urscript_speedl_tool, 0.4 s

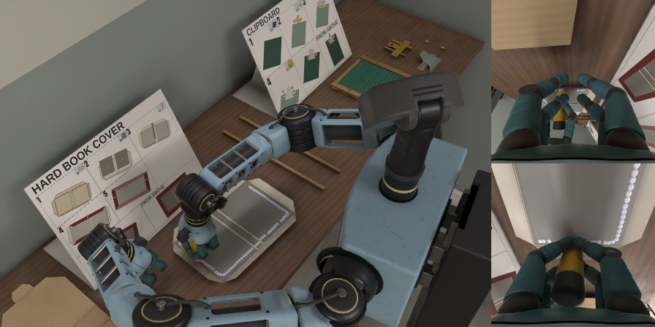R -115 1160 789, -5 100 4, 74 6 -67, 0, tips 20 -5 130, 19 6 130, -19 5 130, -19 -6 130. L -217 1139 728, 32 88 35, -74 0 68, 12, tips 18 14 131, 19 -14 131, -19 -14 131, -19 14 131. Base. Camera 1205, 0 74 68, 100 0 0

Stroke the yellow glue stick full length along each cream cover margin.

speedl(in_tool([0.001, -0.036, 0.002, 0.00, 0.00, 0.00]), a=5) # right
rq_move(255) # right
set_thumb([0.000, 0.000, 0.000]) # right
set_index([0.000, 0.000, 0.000]) # right
set_middle([0.000, 0.000, 0.000]) # right
set_ring([0.000, 0.000, 0.000]) # right
speedl(in_tool([-0.005, -0.019, 0.001, 0.00, 0.00, 0.00]), a=5) # left
rq_move(226) # left
set_thumb([0.000, 0.000, 0.000]) # left
set_index([0.000, 0.000, 0.000]) # left
set_middle([0.000, 0.000, 0.000]) # left
set_ring([0.000, 0.000, 0.000]) # left
set_base([0.000, 0.000, 0.000])
